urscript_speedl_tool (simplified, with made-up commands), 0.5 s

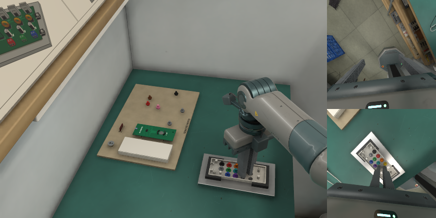R 184 750 605, 0 100 0, 90 0 44, 10. L 593 461 160, 0 100 0, -76 0 65, 128. Base. Camera 785, -3 65 76, 100 5 0

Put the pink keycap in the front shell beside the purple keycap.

right: speedl(in_tool([0.074, -0.016, -0.056, 0.00, 0.00, 0.00]), a=5)
right: rq_move(235)
left: speedl(in_tool([0.000, -0.001, 0.000, 0.00, 0.00, 0.00]), a=5)
left: rq_move(0)
set_base([0.000, 0.000, 0.000])
